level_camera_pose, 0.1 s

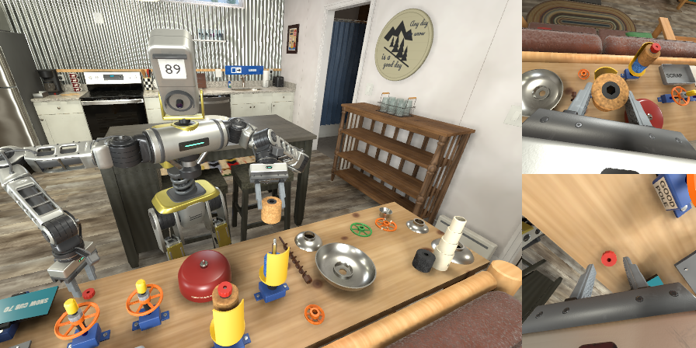R -514 633 502, 0 100 0, -10 0 -99, 50. L 38 395 589, 10 71 -70, -99 0 -14, 55. Base. Camera 685, 1 45 89, 100 -2 0
R372658375500600500490500401050 L510599397510571430401500486055 B500500500

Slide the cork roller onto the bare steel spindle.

R372664375500600500490500401050 L511599388511571430401500485045
